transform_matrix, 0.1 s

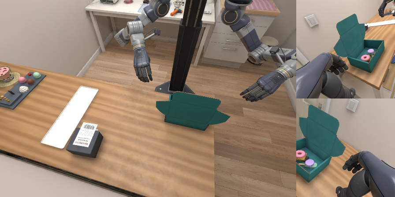R 516 -155 197, 10 32 -94, 95 24 19, 48, tips 15 15 124, 21 75 125, 4 81 125, -12 80 122, -27 79 109. L 485 323 173, 2 -39 -92, -80 54 -25, 51, tips 15 -14 124, 21 -79 126, 4 -80 125, -12 -80 122, -27 -82 109. Base. Camera 1022 -19 712, -57 -17 -81, -26 96 -1
right matrix: -0.287 0.952 0.104 0.516 0.916 0.241 0.320 -0.155 0.279 0.187 -0.942 0.197; gripper: 0.048; thumb: 0.015 0.015 0.124; index: 0.021 0.075 0.125; middle: 0.004 0.081 0.125; ring: -0.012 0.080 0.122; little: -0.027 0.079 0.109
left matrix: -0.596 -0.803 0.024 0.485 -0.745 0.541 -0.391 0.323 0.300 -0.251 -0.920 0.173; gripper: 0.051; thumb: 0.015 -0.014 0.124; index: 0.021 -0.079 0.126; middle: 0.004 -0.080 0.125; ring: -0.012 -0.080 0.122; little: -0.027 -0.082 0.109
base: 0.000 0.000 0.000

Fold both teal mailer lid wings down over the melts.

right matrix: -0.228 0.970 0.079 0.550 0.897 0.178 0.404 -0.143 0.378 0.163 -0.911 0.206; gripper: 0.032; thumb: 0.015 0.024 0.124; index: 0.021 0.069 0.125; middle: 0.004 0.069 0.125; ring: -0.012 0.069 0.122; little: -0.028 0.071 0.109
left matrix: -0.472 -0.882 0.007 0.525 -0.789 0.419 -0.449 0.306 0.393 -0.218 -0.893 0.187; gripper: 0.032; thumb: 0.015 -0.024 0.124; index: 0.021 -0.069 0.126; middle: 0.004 -0.069 0.125; ring: -0.012 -0.069 0.122; little: -0.027 -0.071 0.109
